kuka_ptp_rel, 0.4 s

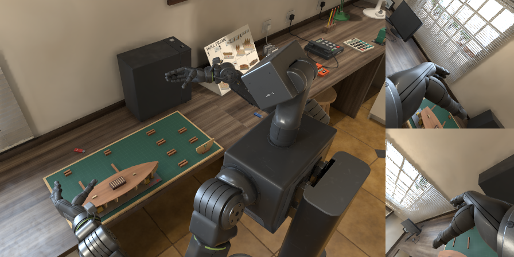R joints 31 38 -15 114 -107 45 -109, 555 -117 463, 11 99 -12, 99 -11 -1, 81, tips 13 -10 103, 18 89 104, 3 90 105, -11 90 102, -24 88 86. L joints -13 29 56 135 76 -61 75, 401 402 465, 71 -71 -5, -70 -71 9, 81, tips 13 10 103, 18 -89 104, 3 -89 105, -11 -90 102, -24 -88 86. Torso joints 808. Base. Camera -173 556 1135, 51 -53 -68, -72 -69 0

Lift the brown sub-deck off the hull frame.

R: PTP_REL {A1 -0.32, A2 0.27, A3 0.32, A4 0.40, A5 0.20, A6 -0.05, A7 0.05}
L: PTP_REL {A1 -0.15, A2 -0.14, A3 0.32, A4 0.46, A5 0.09, A6 -0.13, A7 0.17}
SET_base({forward 55.4, left 95.4, turn_left -4.46})
